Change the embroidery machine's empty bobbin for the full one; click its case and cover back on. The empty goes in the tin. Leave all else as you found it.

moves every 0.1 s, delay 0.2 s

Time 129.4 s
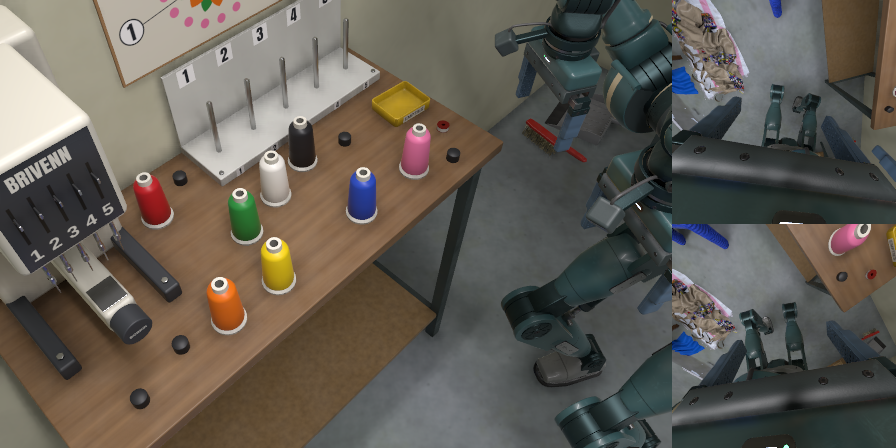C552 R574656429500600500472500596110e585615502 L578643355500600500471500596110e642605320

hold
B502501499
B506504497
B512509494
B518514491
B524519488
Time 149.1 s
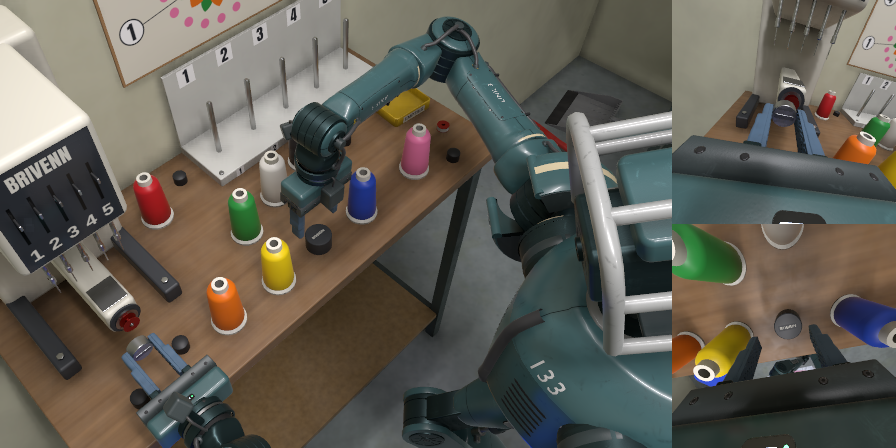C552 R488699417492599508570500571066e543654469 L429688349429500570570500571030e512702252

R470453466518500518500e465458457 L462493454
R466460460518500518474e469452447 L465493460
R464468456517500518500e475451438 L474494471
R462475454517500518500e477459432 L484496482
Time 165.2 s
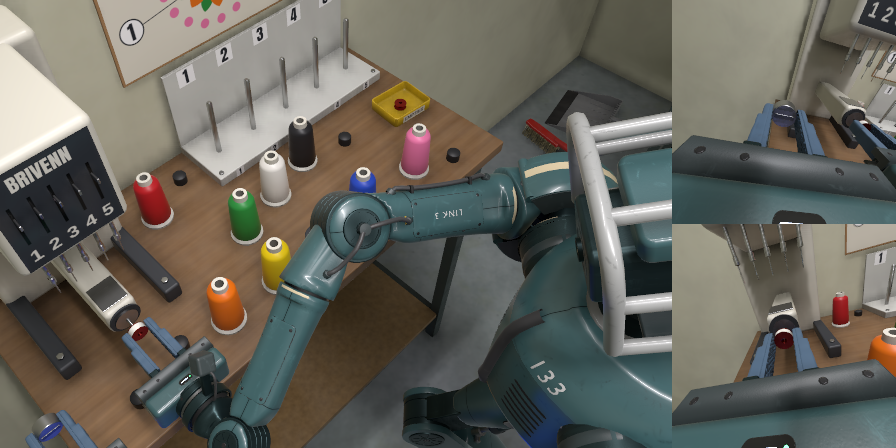C552 R429688359429499570570501571024e502652377 L409683323429500570570500571030e509678241

R499501501
R498501502
R497501503
R497500503
R496500505
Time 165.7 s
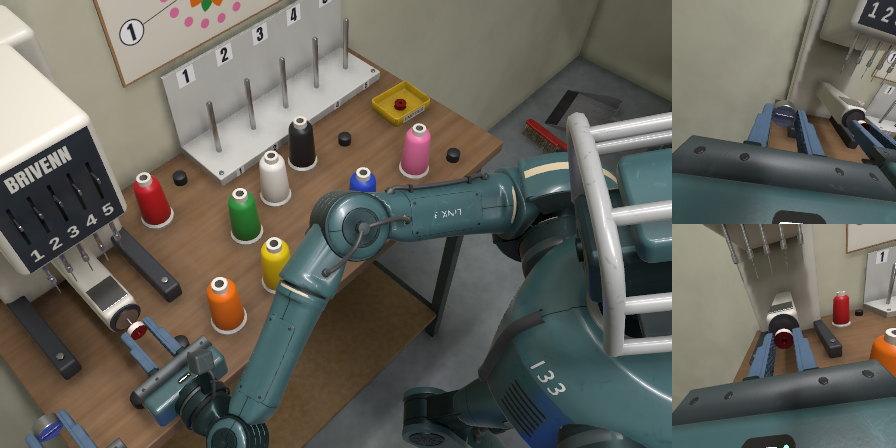C552 R428689360429500570570500571024e502652377 L409683323429500570570500571030e509678241

R494500506
R494500506
R496501504
R498501502
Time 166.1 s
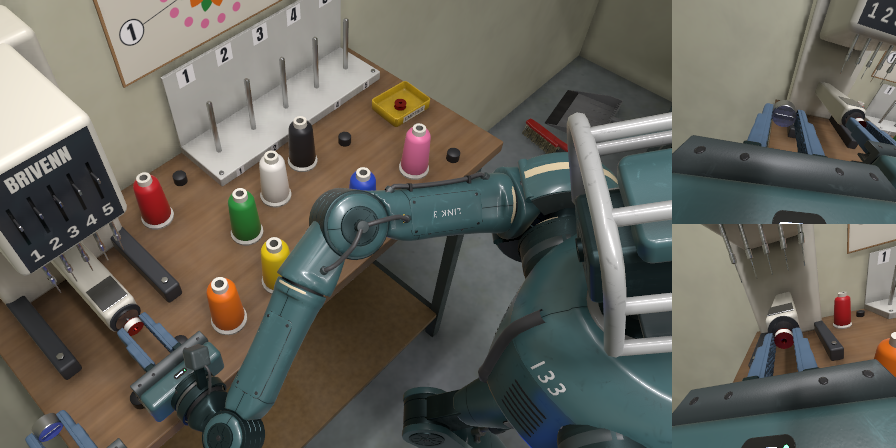C552 R427689362429500570570500571025e502652378 L409683323429500570570500571030e509678241

hold
R499501501
hold
R500501501500500499516
R500501500
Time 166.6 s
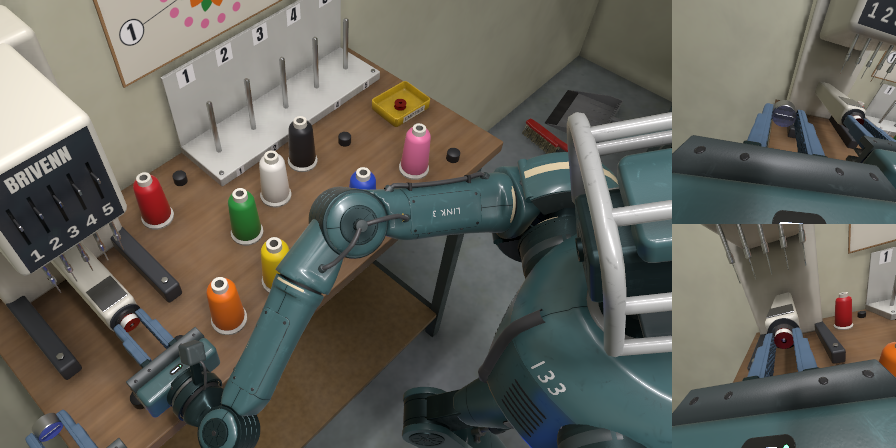C552 R426689363429499570570500571024e502653379 L409683323429500570570500571030e509678241

hold
hold
R501500499
R503500497
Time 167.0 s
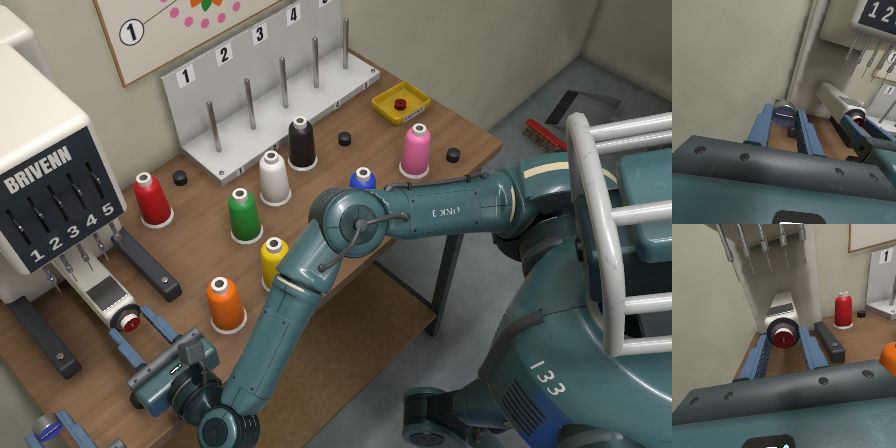C552 R426689363429500570570500571040e502653379 L409683323429500570570500571030e509678241

R507499494
R511499489
R515498487499500499500
R520488493495500495500
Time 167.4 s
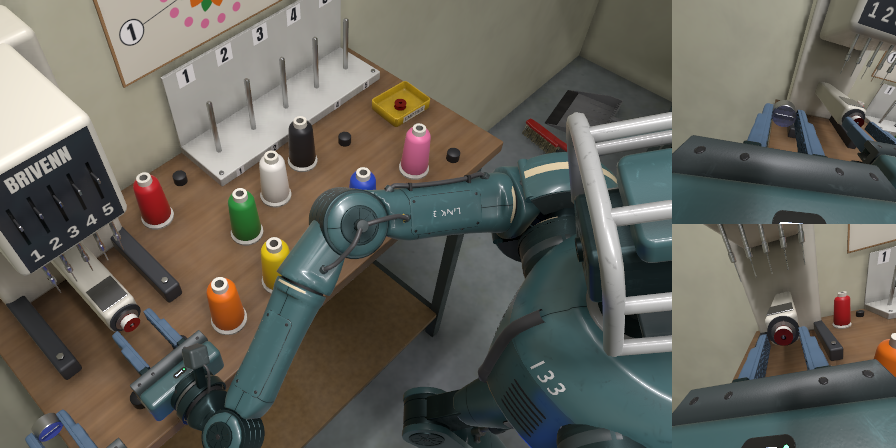C552 R428689360429500570570500571040e502652377 L409683323429500570570500571030e509678241

R525475503490500490500
R528470514487500487500
R529474522486500486500e510457542
R530479529485501485500e517454544
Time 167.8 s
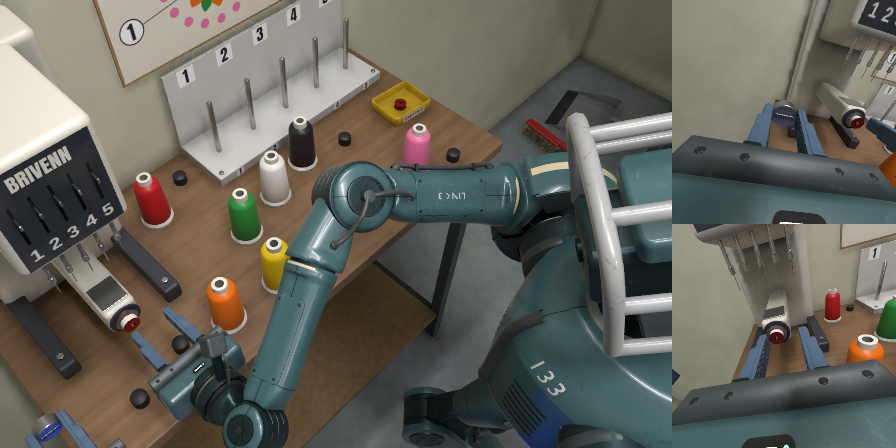C552 R437682360429514569570500571040e503644381 L409683323429500570570500571030e509678241

R533484534485501484500e523456547
R535490539484500484500e525464554
R535495541484500484526 L501500501
R536500544484501483500 L506501507
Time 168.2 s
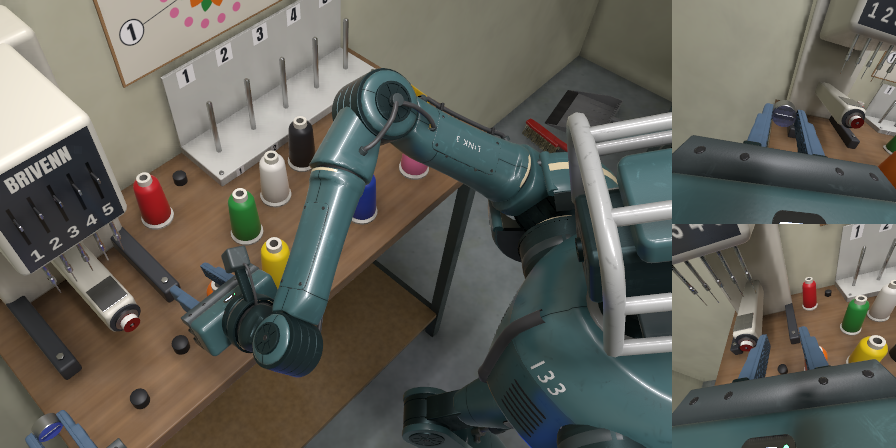C552 R451674372436544563570500571040e510625400 L409683323429500570570500571030e509677241

R536505545483501482500 L512503516
R537510546483501482500 L523506530
R537515547483500482500 L533507542
R535522545482500481500 L537508548
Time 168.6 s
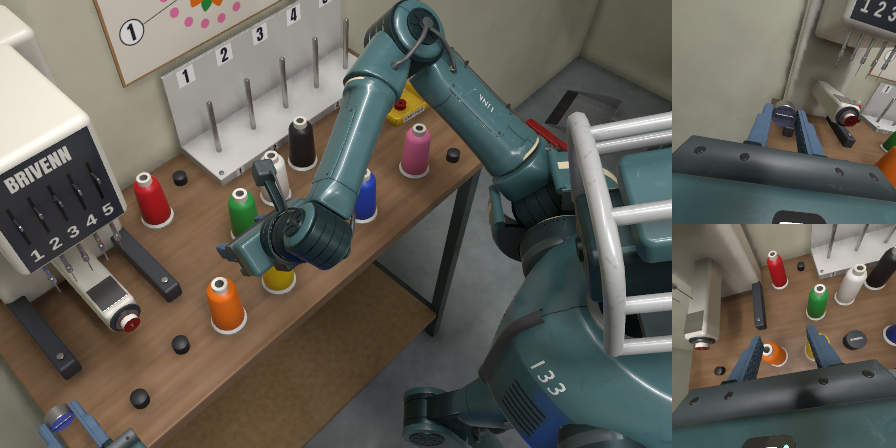C552 R468675393453575546570500571066e524622436 L414685330429500570570500571030e510684242

R534530543482501481500 L534507550
R531538538482501481500e534537546 L524505546
R527544532482500481500e531538537 L512503539
R520547522484500483500e522535526 L502502527
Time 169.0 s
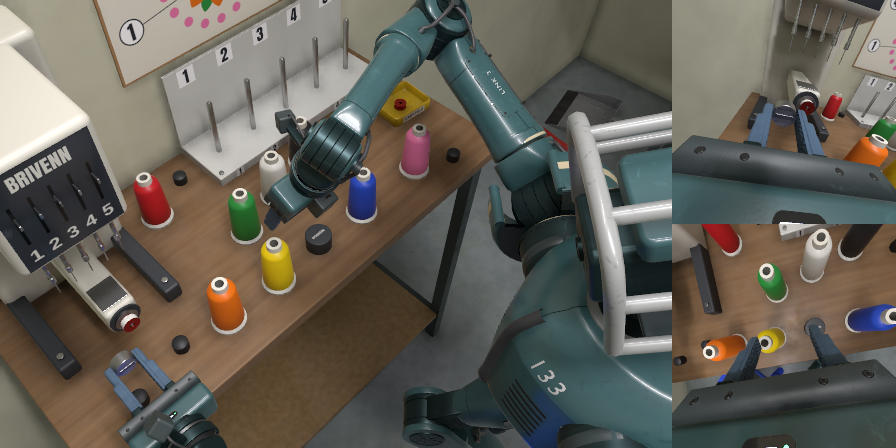C552 R481685409473592527570500571066e535633456 L427688348429500570570500571030e511698249

R514545514486500486500e515529517 L496501515
R509533508490500489500 L495501506
R505521504494500493500 L497500503
R501510501
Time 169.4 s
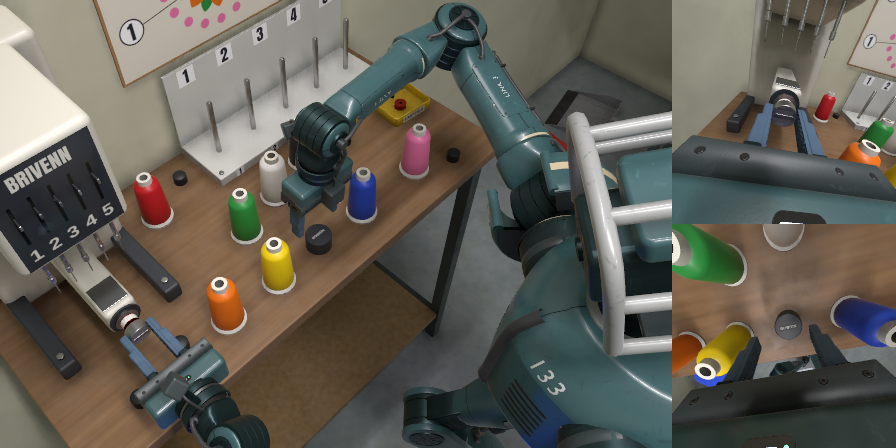C552 R490704418496600504570500571066e545647468 L428689358429500570570500571030e509704259

hold
R500499499500500500500
hold
R500501500
R500507500
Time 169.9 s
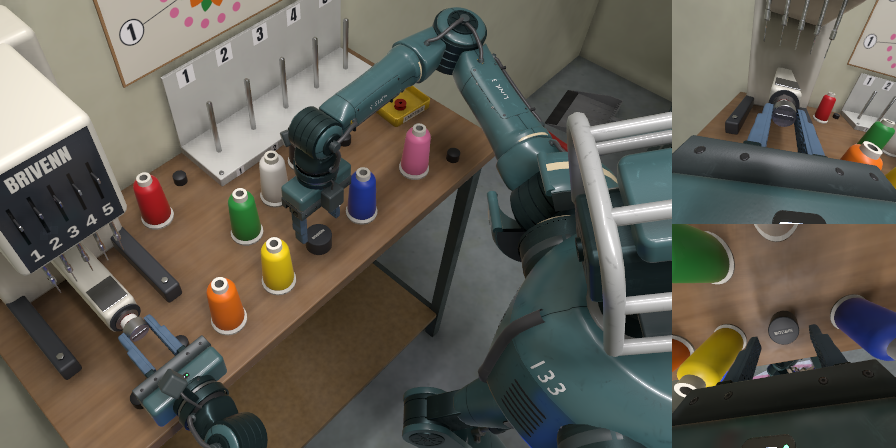C552 R491708418500600500570500571066e546650469 L428689359429500570570500571030e509703260

R500514500 L499500501
R500520499 L498501502
R500523499 L497500503
R500518500 L497500503
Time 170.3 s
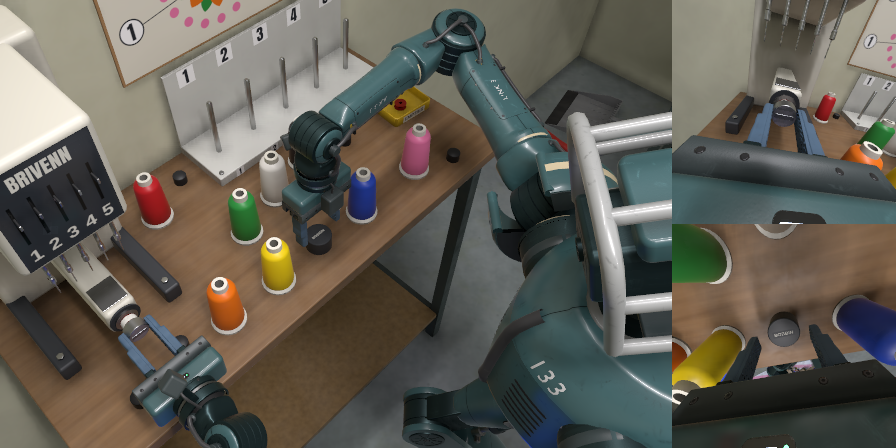C552 R491711418500600500570500571066e546651469 L427689359429500570570500571030e509703260

R500511500 L497500503
L498500502
R500501500
hold
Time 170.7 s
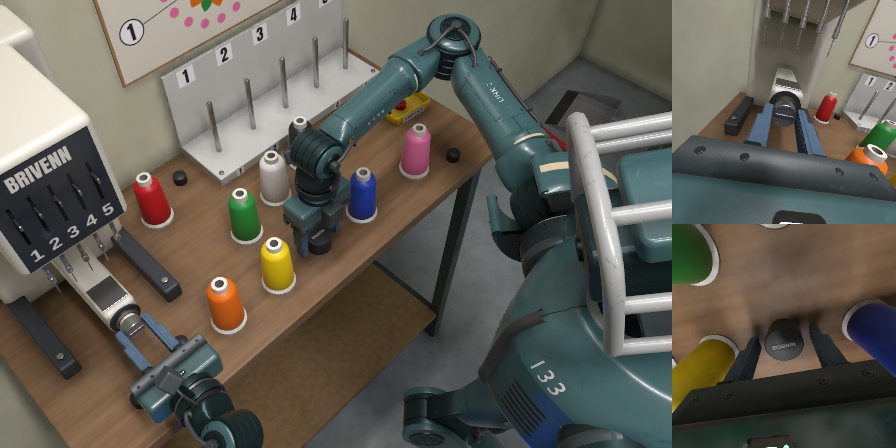C552 R491718418500600500570500571066e545654469 L426689360429500570570500571030e508703261

hold
R500500500500500500467 L499500502
L496500505
L492499508
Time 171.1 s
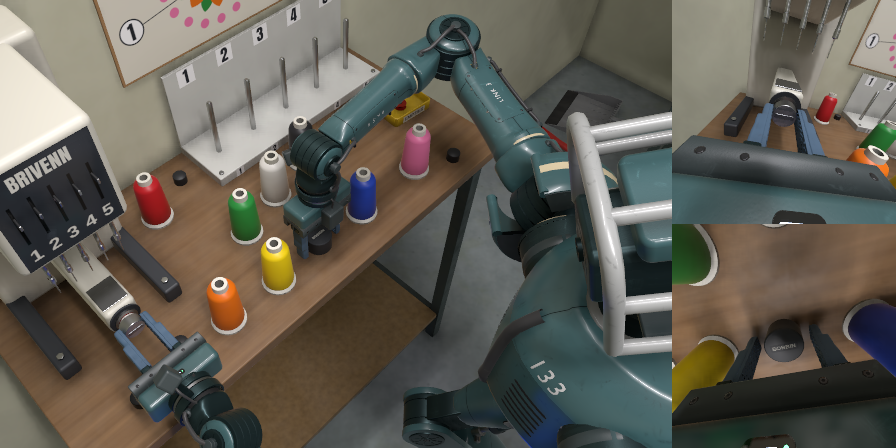C552 R491718418500600500570500571066e545654469 L426689360429500570570500571030e508703262

L490500509
L490500509
L491500508
hold
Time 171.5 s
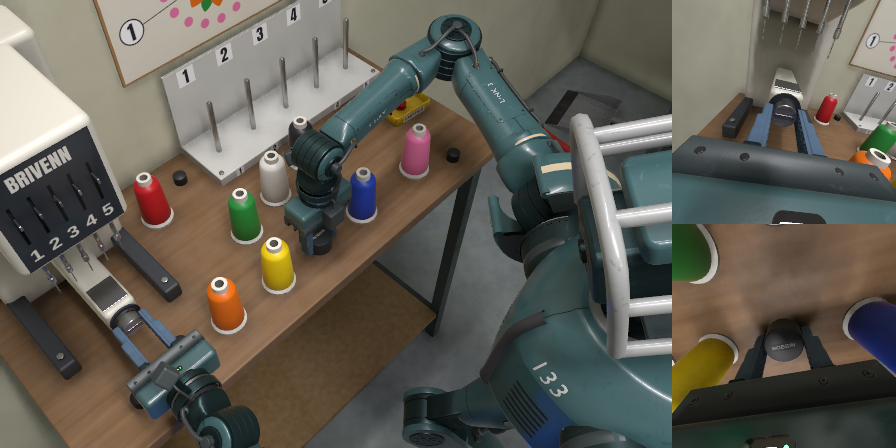C552 R491718418500600500570500571046e545654469 L425689362429500571571500571031e507702263

hold
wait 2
R498502502
hold
R499502502
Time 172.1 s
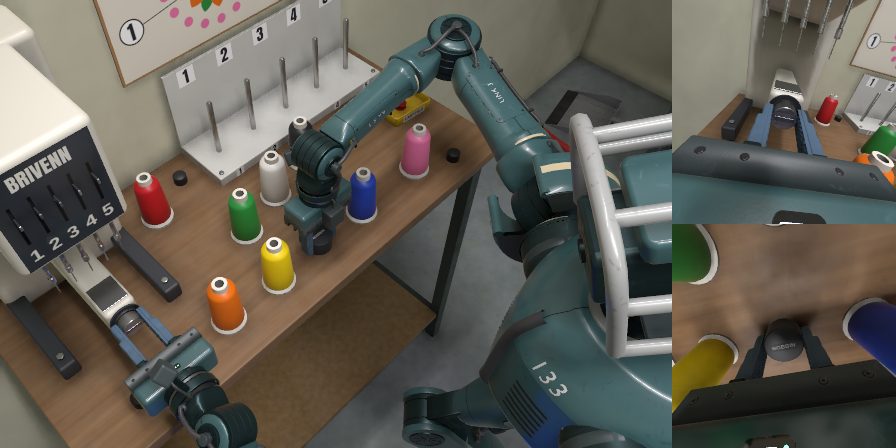C552 R491718418500600500570500571046e545654469 L424688362429500570570500571030e507702264

hold
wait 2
L496500504
L498500502
L498500502
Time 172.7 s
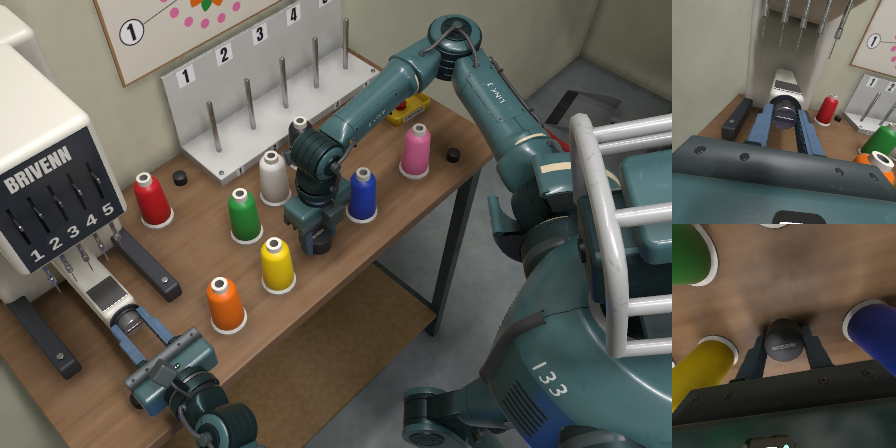C552 R491718418500600500570500571046e545654469 L424688362429500570570500571030e507702264

L498500502500500500513
hold
hold
L496501499
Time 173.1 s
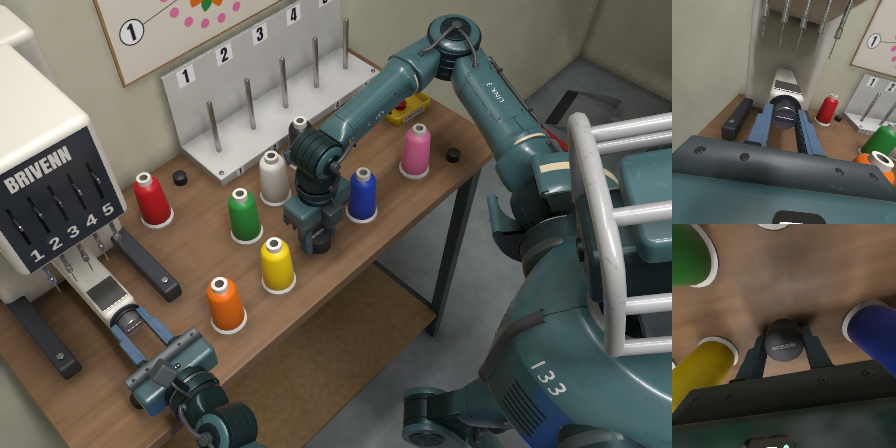C552 R490718418500600500570500571046e545654469 L424688362429500570570500571034e507702264

L497501497
L505501490
L514500485
L512500488
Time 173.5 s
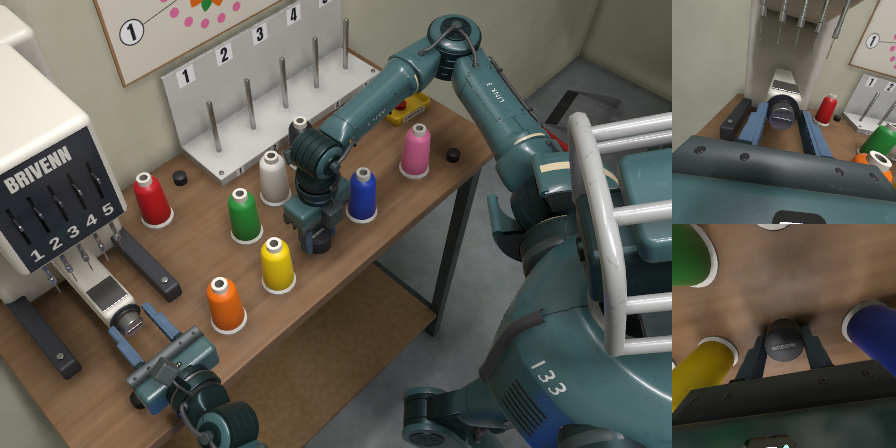C552 R491718418500600500570500571046e545654469 L424688362429500570570500571043e507702264

hold
hold
L500500501500500500475
hold
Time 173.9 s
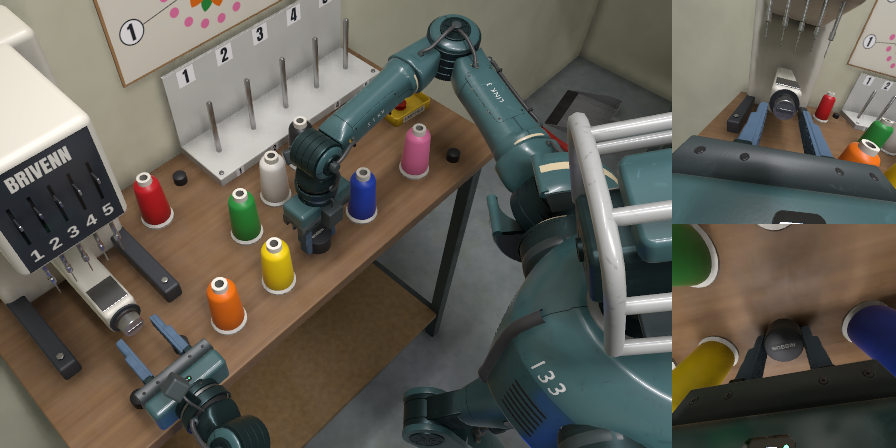C552 R490718418500600500570500571046e545654469 L428688358429500570570500571043e510704259

hold
hold
hold
hold
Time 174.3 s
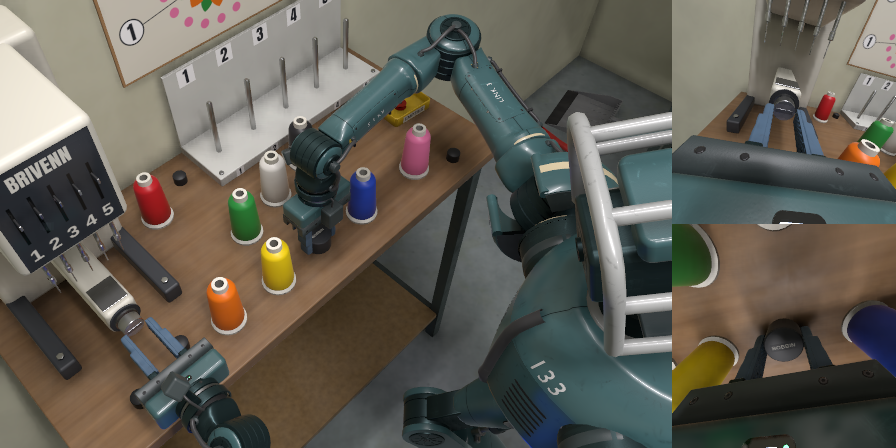C552 R490718418500600500570500571046e545654469 L429688358429500570570500571024e510704259

L499501501
L496501504
L492500507
L491500508
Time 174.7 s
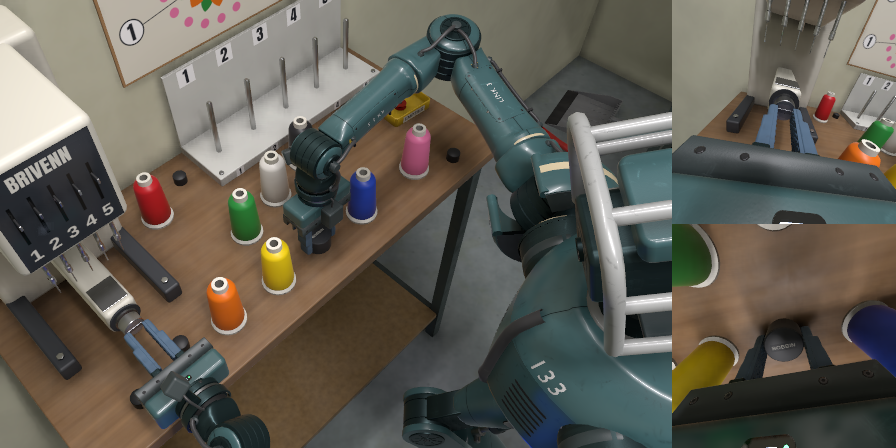C552 R490718418500600500570500571046e545654469 L428689358429500570570500571018e510704259

L491500508
L490500509500500500500
L489500509
hold
